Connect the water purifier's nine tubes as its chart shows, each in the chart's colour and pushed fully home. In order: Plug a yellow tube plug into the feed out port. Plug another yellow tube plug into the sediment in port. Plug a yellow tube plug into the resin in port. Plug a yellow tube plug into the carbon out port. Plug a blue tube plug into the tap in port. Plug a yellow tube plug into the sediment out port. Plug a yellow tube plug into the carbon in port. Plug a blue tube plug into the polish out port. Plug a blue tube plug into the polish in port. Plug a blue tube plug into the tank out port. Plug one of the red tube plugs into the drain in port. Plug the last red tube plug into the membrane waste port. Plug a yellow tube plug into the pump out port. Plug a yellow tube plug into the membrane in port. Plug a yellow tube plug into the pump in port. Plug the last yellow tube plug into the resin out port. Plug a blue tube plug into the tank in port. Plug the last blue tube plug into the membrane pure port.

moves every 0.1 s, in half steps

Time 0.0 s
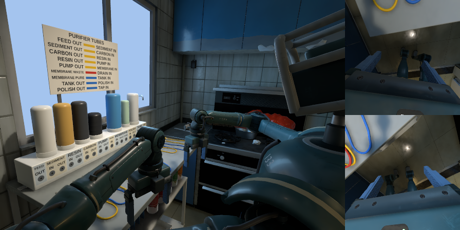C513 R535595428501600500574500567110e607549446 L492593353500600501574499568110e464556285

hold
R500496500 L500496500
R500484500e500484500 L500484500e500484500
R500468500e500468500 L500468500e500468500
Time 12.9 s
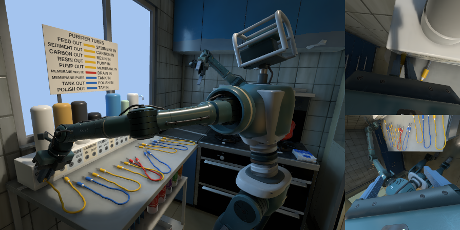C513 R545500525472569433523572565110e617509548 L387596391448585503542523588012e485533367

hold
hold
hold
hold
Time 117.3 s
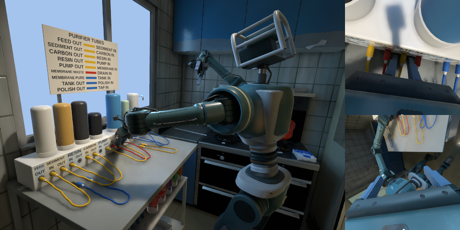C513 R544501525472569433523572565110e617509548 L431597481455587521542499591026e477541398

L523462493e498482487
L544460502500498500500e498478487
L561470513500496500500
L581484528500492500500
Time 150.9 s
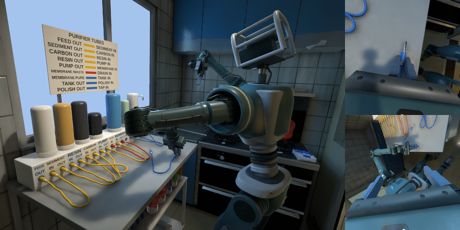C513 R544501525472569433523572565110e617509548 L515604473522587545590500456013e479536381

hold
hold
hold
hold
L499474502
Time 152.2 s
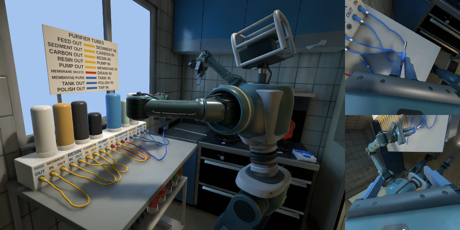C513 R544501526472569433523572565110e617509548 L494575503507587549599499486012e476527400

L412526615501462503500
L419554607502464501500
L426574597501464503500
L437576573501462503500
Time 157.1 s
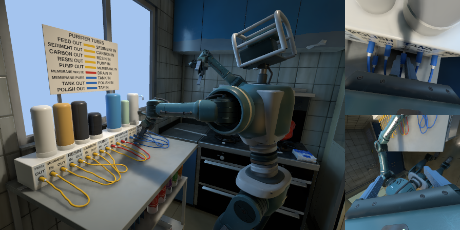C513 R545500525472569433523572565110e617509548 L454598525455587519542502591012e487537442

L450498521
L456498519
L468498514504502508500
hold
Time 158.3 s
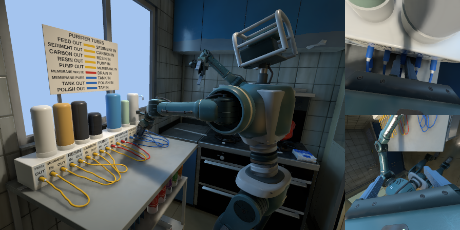C513 R545500525472569433523572565110e617509548 L452598527455587519542502591012e489537444

hold
L485498507505500504500
L500500500504500501500
L503500499
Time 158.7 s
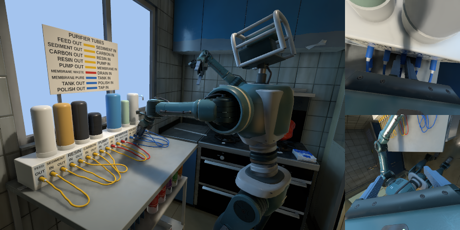C513 R544501526472569433523572565110e617509548 L452598527455587520542501591012e488536443

L503500499502502501510
L502500501500500500509
L502500501499500502500
hold
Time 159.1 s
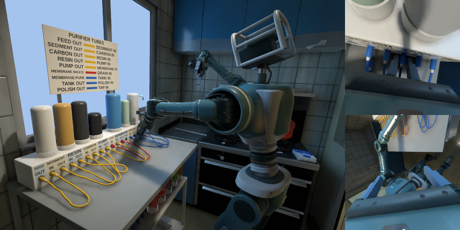C513 R544501526472569433523572565110e617509548 L452599527455587520542501591021e488536443

L501496498
L508480494
L518464485502498501486
L521464458503494503500
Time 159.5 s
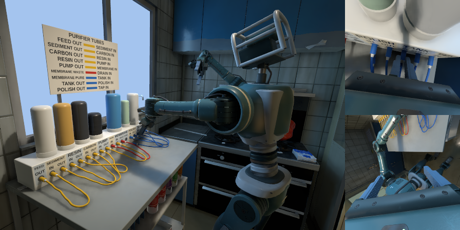C513 R544501526472569433523572565110e617509548 L455593524454586520542501591008e486534441

L517476427504488508500
L512492405504482512500e467484419
L508504397506480515500e473492419
L506512409504482512500e481500432
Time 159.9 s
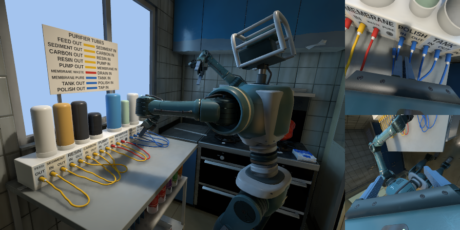C513 R544500525472569433523572565110e617509548 L457592505444581517530500595005e479532425

L504512434503486510500e489504452
L502512463501492504500e495506477
Le498498493
hold
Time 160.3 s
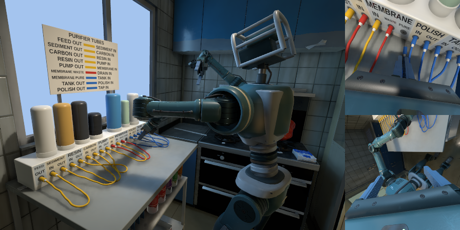C513 R544501526472569433523572565110e617509548 L457593498441579515526500597005e477532418

L500500500500500500500
L498502499
L492512499500496500500
L485522501502494501500
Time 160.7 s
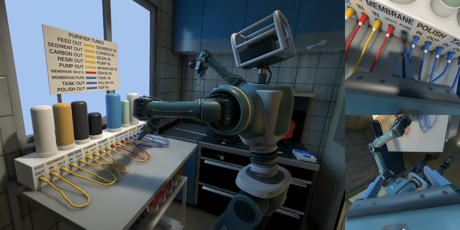C513 R544500525472569433523572565110e617509548 L456594498440579515525500597005e478532419

L482530504502492501500
L479532505502490501500
L483522513
L488508521500498500517
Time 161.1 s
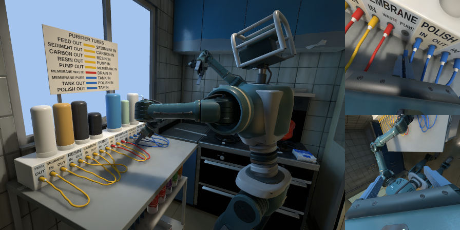C513 R544501525472569433523572565110e617509548 L452600500439579512519499598006e479536422

L496502518
hold
L498498506502500501500
L498498506
L491506507
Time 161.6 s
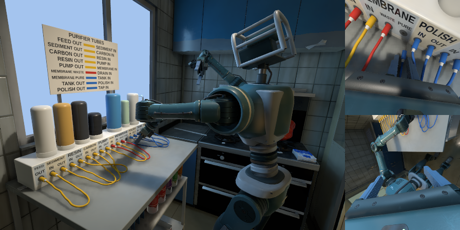C513 R544500525472569433523572565110e617509548 L452601501439579511518500598021e479536423

L487514508
L482518509
L480520508500500500479
L483516507
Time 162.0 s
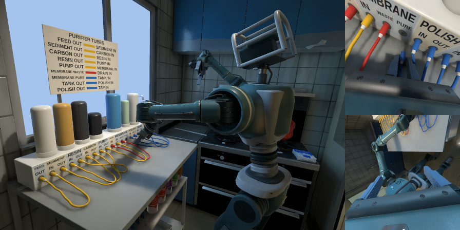C513 R544500525472569433523572565110e617509548 L450603502439579512518499598021e480538424

hold
hold
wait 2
L494506500
L497504497
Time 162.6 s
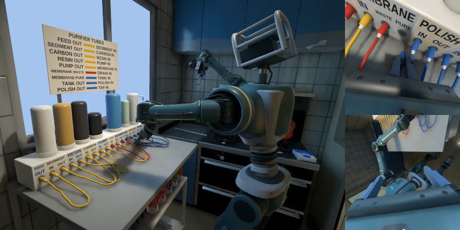C513 R544500525472569433523572565110e617509548 L450604502439579512519499598012e480538424

L501498490
L505490485500500500500
L506470487e494480481
L508456490500502500500e493468483
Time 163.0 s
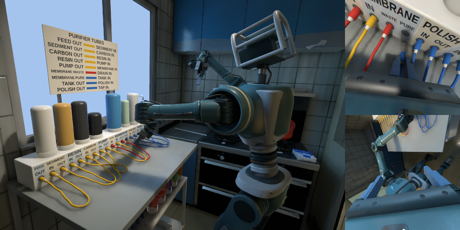C513 R544501526472569433523572565110e617509548 L451601500439579513519499598012e478536422

L503464486500512500500e492474474
L496488480498524499500e491492452
L493500478498530499500e492496444
L490502480501532498500e494496445
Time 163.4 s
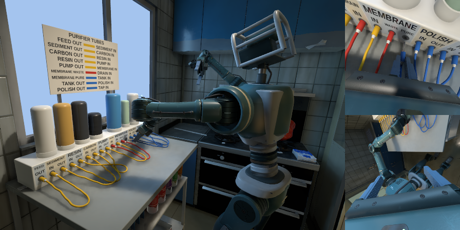C513 R544500525472569433523572565110e617509548 L450596496442579521533499595012e477533413

L484500490501522498500e497494467
L478500501500510500500
L485500506
hold
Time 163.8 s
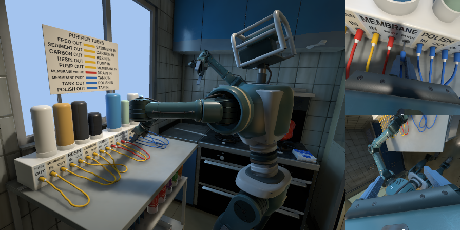C513 R544501526472569433523572565110e617509548 L447596496444579527542499591012e476532409

hold
hold
L493496502
L484494505500502500500
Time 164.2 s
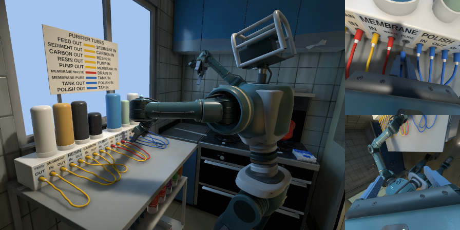C513 R544500525472569433523572565110e617509548 L447596496445579526542499591012e476532409

L471494511501502503500
L456494519
L441492524505500510500
L429492528507500515500
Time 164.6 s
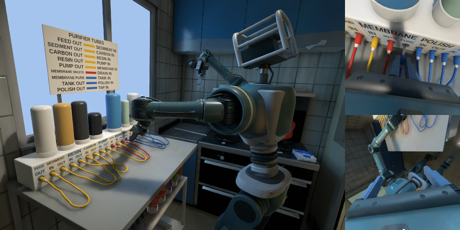C513 R545500525472569433523572565110e617509548 L444595497446580526542500591013e476532411

L435496530
L440496526
L466502514
hold
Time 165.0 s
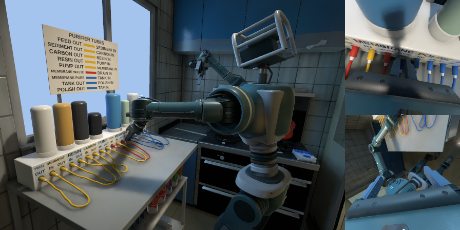C513 R545500525472569433523572565110e617509548 L438595500444578528543499590012e477533413

hold
hold
L490502503501500503500
L501504498501500498500
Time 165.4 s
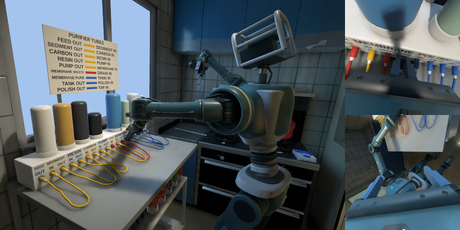C513 R544500525472569433523572565110e617509548 L438595500444578528543499590012e477533413

L503504497
L503504497501500498510
L503504497498500499509
hold
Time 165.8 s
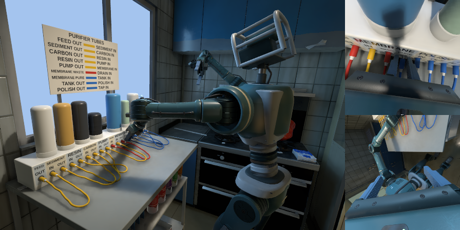C513 R544501525472569433523572565110e617509548 L438596500444578527543499590021e476533413

hold
L502500501
L512506496500498500500
L522512493500498500479
L517510493
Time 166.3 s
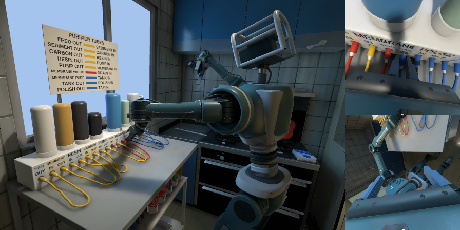C513 R544501525472569433523572565110e617509548 L440597499444578527542499591014e477534412

hold
L508504496
L505504498
L495504502502500501500e500496506
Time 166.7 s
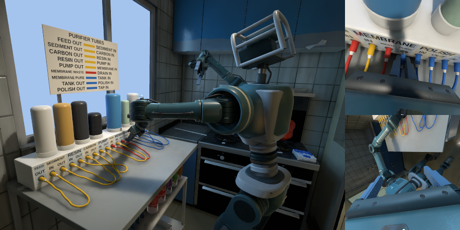C513 R544501526472569433523572565110e617509548 L440597499443578527542499591012e477534412

L482504509501500503500
L470504513502500505500
L460504518
L458504517
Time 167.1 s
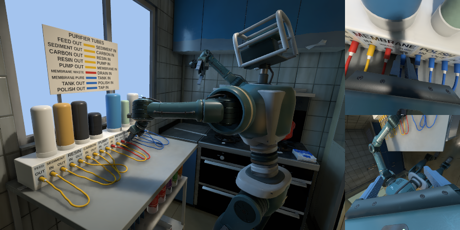C513 R545500525472569433523572565110e617509548 L439597499444578526542499591012e477533414

hold
hold
hold
L483504507503500503500
L498504499502500501500
